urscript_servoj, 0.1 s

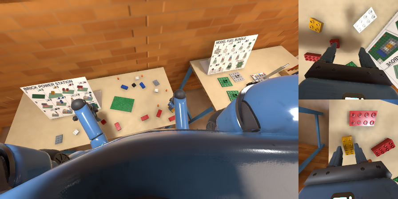R joints 12 -13 116 0 -103 -34, 347 -271 780, 0 0 -100, -39 92 0, 38. L joints 21 -1 109 0 -108 -93, 401 340 807, 0 0 -100, 95 31 0, 70. Torso joints 667. Base. Camera 91 -13 1571, 42 -9 -90, -22 -98 0
servoj([0.2037, -0.2289, 2.0240, -0.0006, -1.7926, -0.6002]) # right
rq_move(151) # right
servoj([0.3711, -0.0193, 1.9055, 0.0012, -1.8837, -1.6258]) # left
rq_move(65) # left
set_torso([0.667])
set_base([0.000, 0.000, 0.0000])

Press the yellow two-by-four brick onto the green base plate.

servoj([0.2028, -0.2343, 2.0059, -0.0010, -1.7676, -0.5987]) # right
servoj([0.3714, -0.0194, 1.9049, 0.0013, -1.8829, -1.6261]) # left
set_base([0.000, 0.000, -0.0001])
